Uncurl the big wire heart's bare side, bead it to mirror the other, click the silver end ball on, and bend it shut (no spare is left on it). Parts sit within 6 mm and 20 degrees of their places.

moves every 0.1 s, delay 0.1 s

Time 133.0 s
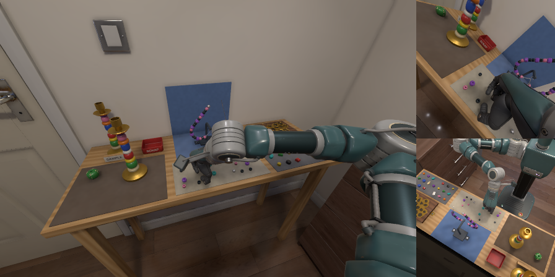C534 R494597335500600500447500585011t517529606i517565608m507544574r490540566l479539560e591549308 E482533

hold
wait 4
R498507497
R497514496
R497515497
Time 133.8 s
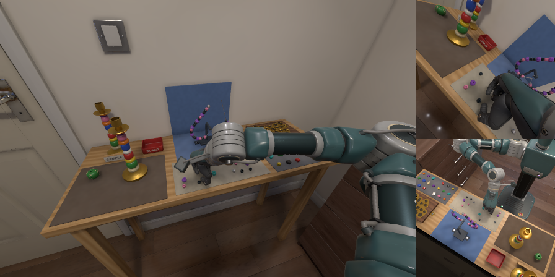C534 R494598335500600500447500585011t517529606i517565608m507544574r490540566l479539560e591550308 E482533

R498511499
R499507499
R499504498
R500502499
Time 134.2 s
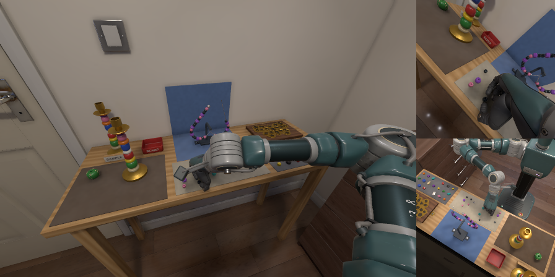C534 R493603335500600500447500585011t517529606i517565608m507544574r490540566l479539560e590552309 E482533

R500501499
hold
hold
Rt500505500i500495500
hold
